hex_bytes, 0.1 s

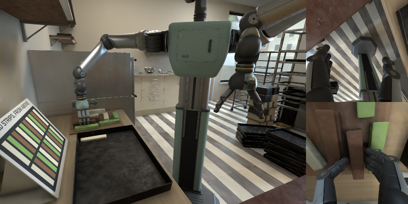R -453 420 1001, 1 100 0, 43 0 -90, 42, tips 0 -31 145, 23 29 147, 0 29 147, -23 29 147. L 329 196 588, 0 100 0, -96 0 27, 126, tips 0 76 145, 23 -74 147, 0 -74 147, -23 -74 147. Base. Camera 472, 0 27 96, 100 -2 0

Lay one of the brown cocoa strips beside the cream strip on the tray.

7FE7FB8018207E9803AE78008247FE8007E58018007E58018007EE801800800800800800800000800800800800800800800800800800800800800800800
